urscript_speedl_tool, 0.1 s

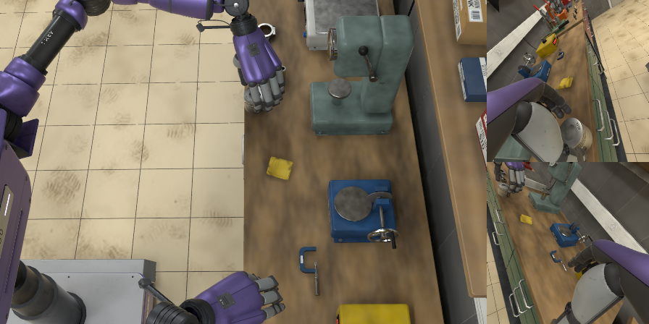R -83 1486 353, 0 100 0, 82 0 57, 168, tips 26 -19 216, 37 183 218, 7 183 219, -22 184 213, -49 181 180. L -32 1647 1148, 0 100 0, -42 0 91, 99, tips 27 -21 218, 37 -145 219, 7 -148 219, -22 -149 213, -48 -152 191. Camera 1728, -3 88 47, 100 4 0

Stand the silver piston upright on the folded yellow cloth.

speedl(in_tool([0.000, 0.000, 0.000, 0.00, 0.00, 0.00]), a=5) # right
rq_move(0) # right
set_thumb([0.000, 0.000, 0.000]) # right
set_index([0.000, 0.000, 0.000]) # right
set_middle([0.000, 0.000, 0.000]) # right
set_ring([0.000, 0.000, 0.000]) # right
set_little([0.000, 0.000, 0.000]) # right
speedl(in_tool([-0.001, -0.002, 0.035, 0.00, 0.00, 0.00]), a=5) # left
rq_move(95) # left
set_thumb([0.000, 0.000, 0.000]) # left
set_index([0.000, 0.000, 0.000]) # left
set_middle([0.000, 0.000, 0.000]) # left
set_ring([0.000, 0.000, 0.000]) # left
set_little([0.000, 0.000, 0.000]) # left
